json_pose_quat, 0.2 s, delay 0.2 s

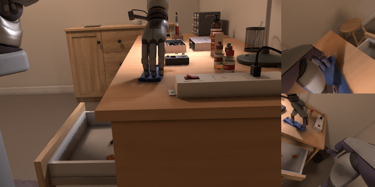R 477 137 960, 0 0 -100, 80 60 0, 106, tips 16 -12 136, 28 115 137, 6 116 138, -18 116 134. L 543 519 771, 2 -3 -100, -77 64 -3, 49, tips 17 -18 137, 25 -84 138, 6 -85 138, -15 -83 134. Camera 1140 126 942, -81 48 -32, 52 85 -5
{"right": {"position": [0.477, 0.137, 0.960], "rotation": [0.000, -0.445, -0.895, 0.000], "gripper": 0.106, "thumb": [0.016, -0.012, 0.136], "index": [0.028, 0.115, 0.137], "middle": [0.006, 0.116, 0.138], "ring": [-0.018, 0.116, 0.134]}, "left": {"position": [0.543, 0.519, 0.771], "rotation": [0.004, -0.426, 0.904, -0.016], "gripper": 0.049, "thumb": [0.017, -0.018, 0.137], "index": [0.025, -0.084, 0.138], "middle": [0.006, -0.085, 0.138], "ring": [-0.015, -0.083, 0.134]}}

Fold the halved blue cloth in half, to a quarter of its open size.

{"left": {"position": [0.548, 0.514, 0.765], "rotation": [0.003, -0.426, 0.905, -0.019], "gripper": 0.000, "thumb": [0.019, -0.055, 0.127], "index": [0.024, -0.061, 0.133], "middle": [0.005, -0.069, 0.135], "ring": [-0.013, -0.074, 0.134]}}
